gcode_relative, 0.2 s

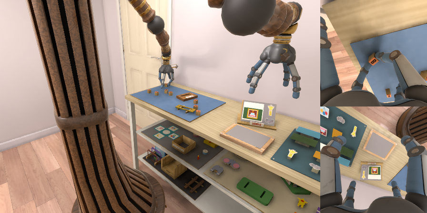R 644 -387 285, 0 0 -100, 0 100 0, 195, tips 0 -110 179, 109 0 179, 0 109 179, -109 0 179. L 614 550 36, 0 0 -100, 75 -67 0, 23, tips 0 21 179, 146 0 158, 0 -21 180, -143 0 160. Base. Camera -112 -875 539, 38 82 -42, 91 -42 -1

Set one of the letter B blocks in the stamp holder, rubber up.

T2 G91 G1 X0.2 Y-10.6 Z1.4 A0.0 B0.0 C-9.5 S6.3
T2 M100 (thumb) 0.0 -8.6 -5.4
T2 M100 (index) -8.3 0.0 6.3
T2 M100 (middle) 0.0 12.6 -7.4
T2 M100 (ring) 5.9 0.0 4.3
